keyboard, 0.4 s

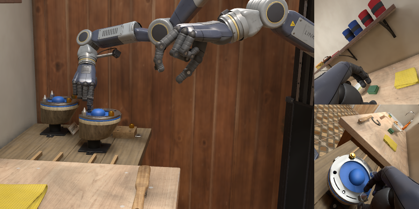R -225 357 1492, -1 100 0, 3 0 -100, 13, tips 15 27 125, 15 67 126, 6 44 74, -10 40 66, -22 39 59. L 31 140 899, -48 87 -13, 82 50 29, 36, tips 15 -21 125, 24 -72 125, 6 -72 125, -10 -40 66, -21 -39 59. Base. Camera 501, 0 23 97, 100 -2 0

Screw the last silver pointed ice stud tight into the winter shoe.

R> r1 q10 x1 L> x1
